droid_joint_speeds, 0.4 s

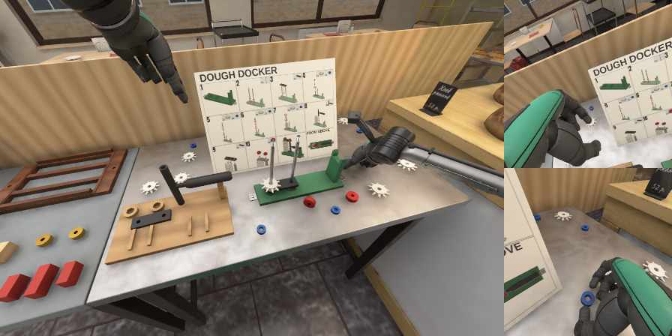R joints 87 49 -82 91 39 -62 105, 696 -230 -1, 28 32 -90, 73 -69 -1, 18, tips 17 24 107, 17 70 107, 6 44 74, -10 40 66, -22 39 60. L joints 126 60 -79 115 75 -94 87, 548 203 282, 13 -23 -97, -87 -49 0, 17, tips 15 -25 124, 15 -70 126, 6 -43 74, -10 -40 66, -21 -39 59. Torso joints 134. Base. Head 8 28. Camera 211 13 412, 71 12 -69, 13 -99 -4

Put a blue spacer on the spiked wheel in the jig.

[0.00, 0.00, 0.00, 0.00, 0.00, 0.00, 0.00, 0.90, -0.002, 0.012, -0.001, 0.000, -0.004, -0.002, 0.000, 0.000, 0.000, 0.000, 0.000, 0.000, 0.000, 0.000, 0.000, 0.00, 0.00, 0.00, 0.00, 0.00, 0.00, 0.00, 0.83, 0.000, 0.000, 0.000, 0.000, 0.000, 0.000, 0.000, 0.000, 0.000, 0.000, 0.000, 0.000, 0.000, 0.000, 0.000, 0.000, 0.000, 0.000, 0.000, 0.00, 0.00]
